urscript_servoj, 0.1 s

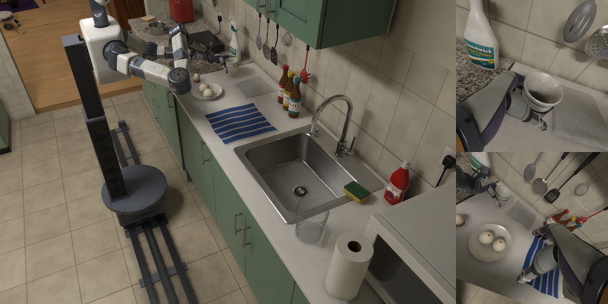R joints 76 53 -61 129 -121 96 -113, 486 -186 1176, 0 0 -100, 100 0 0, 96, tips 15 -12 123, 21 106 124, 4 106 125, -13 107 122, -28 104 102. L joints 46 10 -44 62 13 -35 91, 773 26 976, 40 -68 -61, -87 -50 0, 96, tips 15 9 124, 21 -102 125, 4 -103 125, -12 -103 122, -27 -98 105. Torso joints 806. Base. Camera -118 -1939 2106, 30 70 -65, 91 -41 -2
servoj([1.3320, 0.9295, -1.0644, 2.2561, -2.1066, 1.6818, -1.9791]) # right
rq_move(0) # right
set_thumb([0.015, -0.012, 0.123]) # right
set_index([0.021, 0.106, 0.124]) # right
set_middle([0.004, 0.106, 0.125]) # right
set_ring([-0.013, 0.107, 0.122]) # right
set_little([-0.028, 0.104, 0.102]) # right
servoj([0.7994, 0.1775, -0.7677, 1.0787, 0.2295, -0.6165, 1.5897]) # left
rq_move(0) # left
set_thumb([0.015, 0.009, 0.124]) # left
set_index([0.021, -0.102, 0.125]) # left
set_middle([0.004, -0.103, 0.125]) # left
set_ring([-0.012, -0.103, 0.122]) # left
set_little([-0.027, -0.098, 0.105]) # left
set_torso([0.806])
set_base([0.000, 0.000, 0.0000])

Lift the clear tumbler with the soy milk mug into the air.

servoj([0.7990, 0.1782, -0.7674, 1.0797, 0.2297, -0.6172, 1.5898]) # left
rq_move(20) # left
set_thumb([0.015, 0.004, 0.124]) # left
set_index([0.021, -0.099, 0.125]) # left
set_middle([0.004, -0.098, 0.125]) # left
set_ring([-0.012, -0.098, 0.122]) # left
set_little([-0.027, -0.092, 0.108]) # left
